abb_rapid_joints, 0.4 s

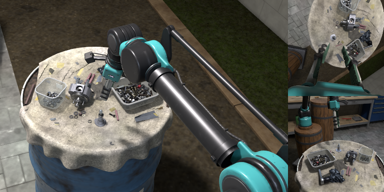R joints -53 31 89 0 72 136, 693 601 205, 19 24 -95, 97 9 21, 45. Camera -99 260 1009, 70 19 -69, 36 -93 11
MoveAbsJ [-53.0,30.9,89.1,-0.1,72.0,136.3], vmax, fine, tool0;
g_MoveTo 44.6;

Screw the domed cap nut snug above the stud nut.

MoveAbsJ [-53.1,29.8,89.4,-0.2,71.1,136.3], vmax, fine, tool0;
